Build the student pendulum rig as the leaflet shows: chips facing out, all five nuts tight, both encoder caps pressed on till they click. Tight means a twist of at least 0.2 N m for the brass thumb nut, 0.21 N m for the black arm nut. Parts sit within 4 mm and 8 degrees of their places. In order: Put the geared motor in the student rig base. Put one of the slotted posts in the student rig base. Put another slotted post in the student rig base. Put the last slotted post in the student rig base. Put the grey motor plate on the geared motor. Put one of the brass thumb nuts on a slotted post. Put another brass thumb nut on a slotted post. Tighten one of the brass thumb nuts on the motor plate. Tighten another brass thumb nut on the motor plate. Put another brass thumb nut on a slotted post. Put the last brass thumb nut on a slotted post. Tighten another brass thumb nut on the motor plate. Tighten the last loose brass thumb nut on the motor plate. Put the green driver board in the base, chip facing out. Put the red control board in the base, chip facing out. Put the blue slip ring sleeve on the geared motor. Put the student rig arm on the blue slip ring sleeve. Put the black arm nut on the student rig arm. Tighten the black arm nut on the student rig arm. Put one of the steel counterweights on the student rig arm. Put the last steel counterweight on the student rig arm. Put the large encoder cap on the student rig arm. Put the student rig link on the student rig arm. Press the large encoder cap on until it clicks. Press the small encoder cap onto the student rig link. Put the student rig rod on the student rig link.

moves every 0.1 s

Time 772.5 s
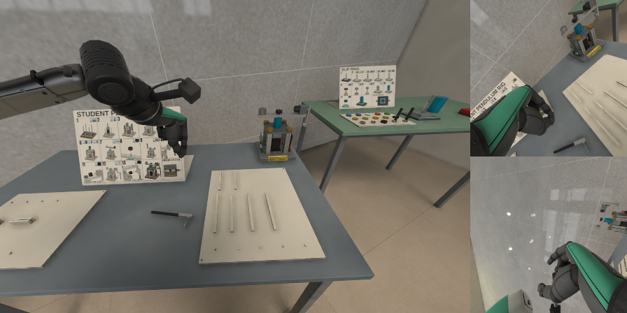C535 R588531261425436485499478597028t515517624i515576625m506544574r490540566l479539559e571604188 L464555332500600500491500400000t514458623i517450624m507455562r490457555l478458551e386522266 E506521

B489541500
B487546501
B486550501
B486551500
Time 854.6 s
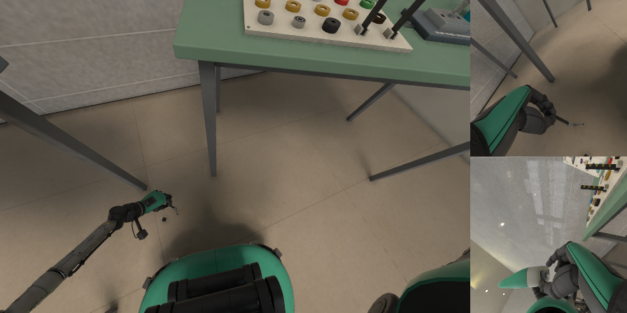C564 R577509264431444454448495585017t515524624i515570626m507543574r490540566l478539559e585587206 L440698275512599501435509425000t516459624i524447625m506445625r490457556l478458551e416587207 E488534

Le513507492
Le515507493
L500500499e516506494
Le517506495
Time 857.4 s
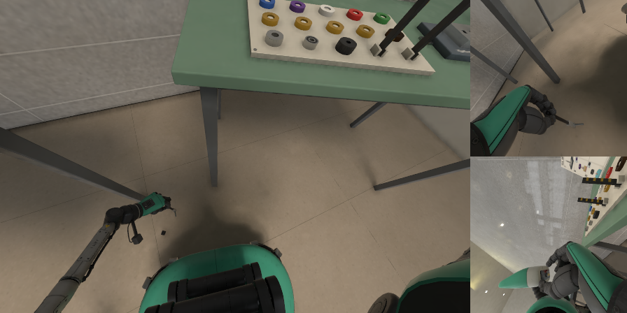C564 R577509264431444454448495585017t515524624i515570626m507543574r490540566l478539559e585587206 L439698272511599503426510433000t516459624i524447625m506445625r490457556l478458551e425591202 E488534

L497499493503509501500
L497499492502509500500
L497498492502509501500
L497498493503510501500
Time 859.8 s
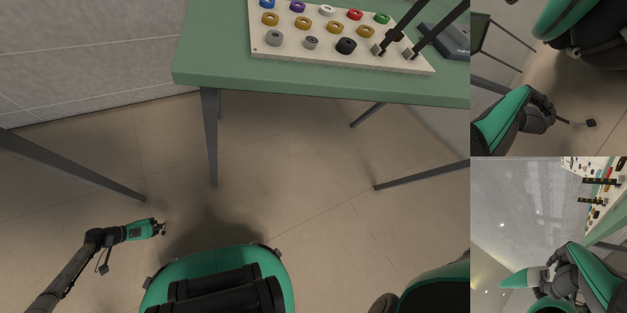C564 R577509264431444454448495585017t515524624i515570626m507543574r490540566l478539559e585587206 L431703250514596525401516493000t516459624i524447625m506445625r490457556l478458551e420590202 E488534

hold
L500500499501500500500
L500501499501499499500
L500502499501498499500
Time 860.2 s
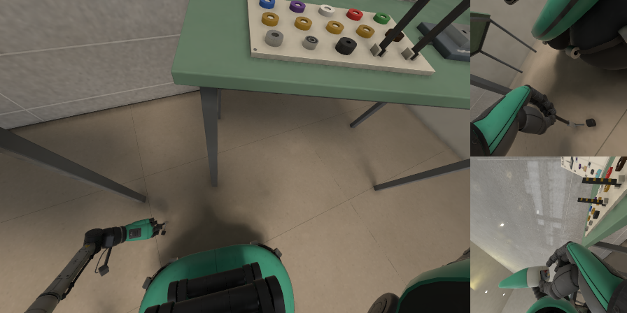C564 R577509264431444454448495585017t515524624i515570626m507543574r490540566l478539559e585587206 L431703250514596526402516493000t516459624i524447625m506445625r490457556l478458551e420590202 E488534

L499501500501498499500
L499501498501498499500
L499501498
L500502498501498500500
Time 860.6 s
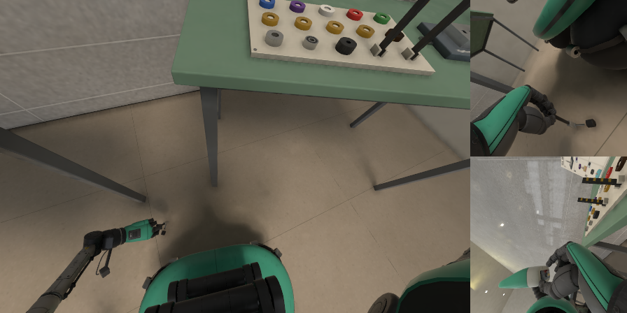C564 R577509264431444454448495585017t515524624i515570626m507543574r490540566l478539559e585587206 L431704249514595528402518490000t516459624i524447625m506445625r490457556l478458551e421590203 E488534

L500502499502498499500
hold
L500501500501499499500
hold
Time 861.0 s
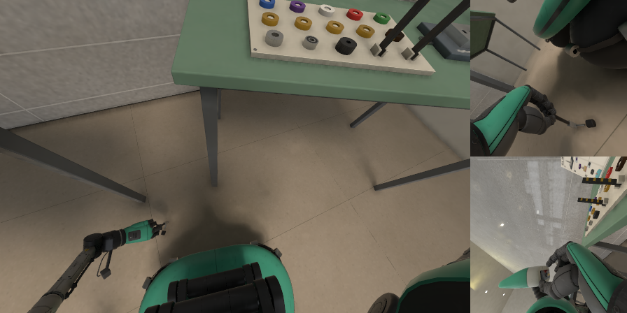C564 R577509264431444454448495585017t515524624i515570626m507543574r490540566l478539559e585587206 L431704249515594530402519488000t516459624i524447625m506445625r490457556l478458551e422590204 E488534

hold
hold
L499500499
hold
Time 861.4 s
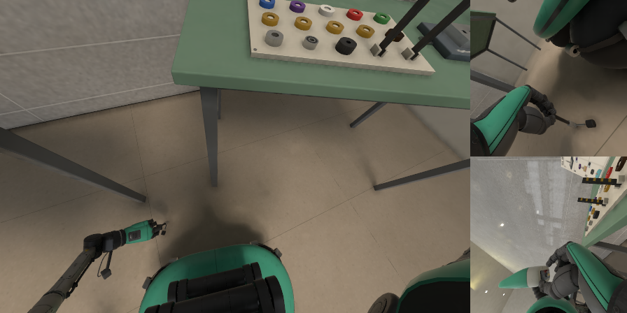C564 R577509264431444454448495585017t515524624i515570626m507543574r490540566l478539559e585587206 L431705249515594530403519488000t516459624i524447625m506445625r490457556l478458551e422590205 E488534

L500500500
hold
hold
L500500500
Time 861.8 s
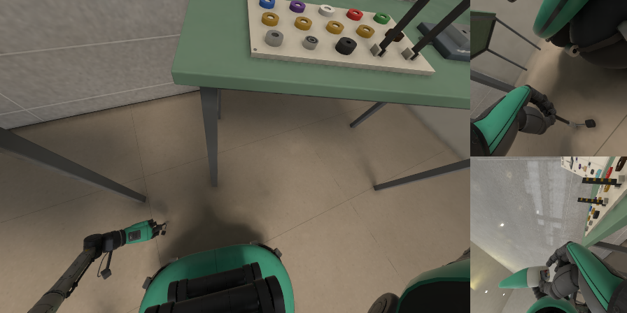C564 R577509264431444454448495585017t515524624i515570626m507543574r490540566l478539559e585587206 L431705249515594530403519488000t516459624i524447625m506445625r490457556l478458551e422590205 E488534

hold
hold
hold
L500501500
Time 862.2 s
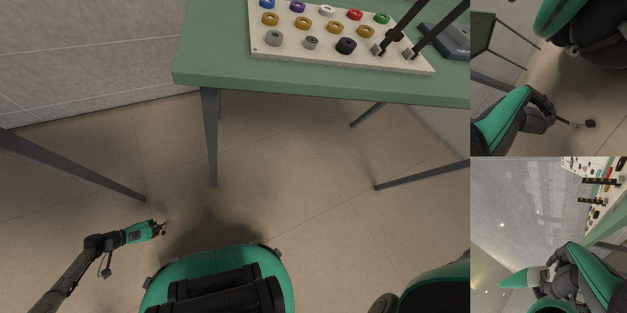C564 R577509264431444454448495585017t515524624i515570626m507543574r490540566l478539559e585587206 L431705249515594530403519488000t516459624i524447625m506445625r490457556l478458551e422590205 E488534

hold
L500500500
hold
hold
L500500500
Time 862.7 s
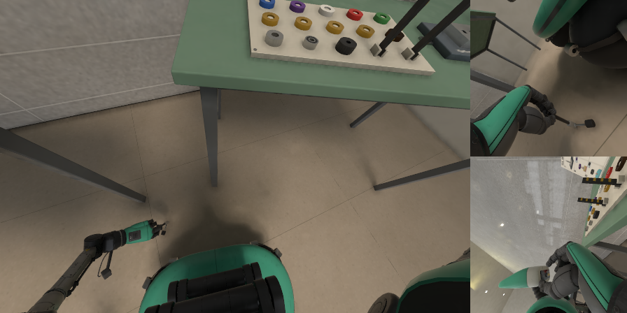C564 R577509264431444454448495585017t515524624i515570626m507543574r490540566l478539559e585587206 L431705249515594530403519488000t516459624i524447625m506445625r490457556l478458551e422590206 E488534

hold
L500500500
hold
hold
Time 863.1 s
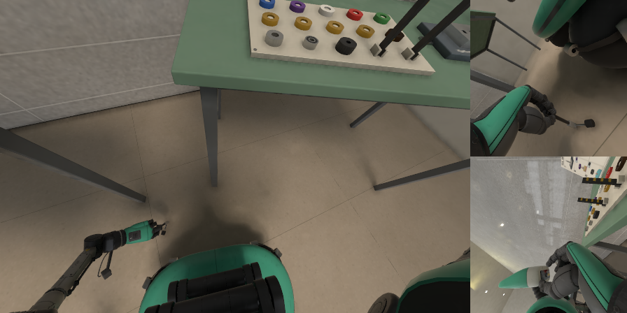C564 R577509264431444454448495585017t515524624i515570626m507543574r490540566l478539559e585587206 L431705249515594530403519488000t516459624i524447625m506445625r490457556l478458551e422590207 E488534

L500501500
hold
hold
hold
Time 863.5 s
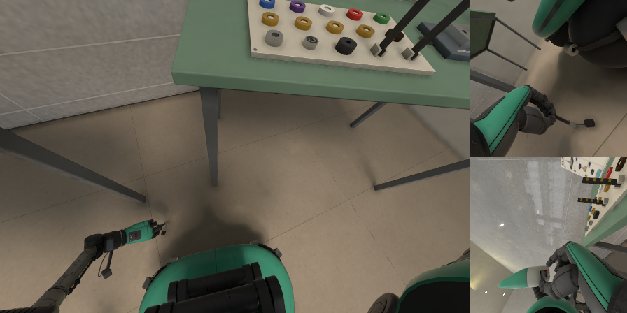C564 R577509264431444454448495585017t515524624i515570626m507543574r490540566l478539559e585587206 L431706249515594530403519488000t516459624i524447625m506445625r490457556l478458551e422590208 E488534

hold
L500500500
hold
hold
